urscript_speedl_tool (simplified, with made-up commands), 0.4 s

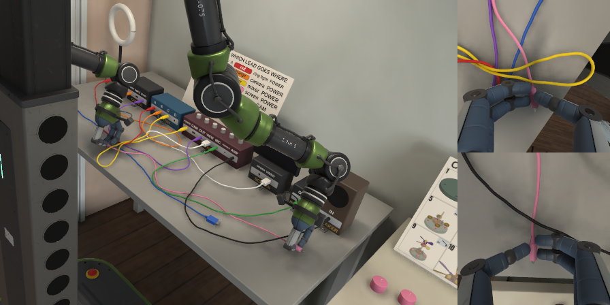R 304 722 805, 0 100 0, 56 0 83, 6, tips 0 -13 128, 12 10 130, -12 11 130. L -263 724 1158, -1 100 1, -41 0 -91, 3, tips 0 9 128, 12 -12 129, -12 -11 131. Base. Camera 742, 9 50 86, 98 -18 0

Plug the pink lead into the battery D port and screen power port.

right: speedl(in_tool([0.000, 0.000, 0.000, 0.00, 0.00, 0.00]), a=5)
right: rq_move(255)
right: set_thumb([0.000, 0.000, 0.000])
right: set_index([0.000, 0.000, 0.000])
right: set_middle([0.000, 0.000, 0.000])
left: speedl(in_tool([0.035, 0.031, 0.035, 0.00, -0.01, -0.16]), a=5)
left: rq_move(255)
left: set_thumb([0.000, 0.008, 0.004])
left: set_index([0.000, 0.000, 0.000])
left: set_middle([0.000, -0.007, 0.002])
set_base([0.000, 0.000, 0.000])
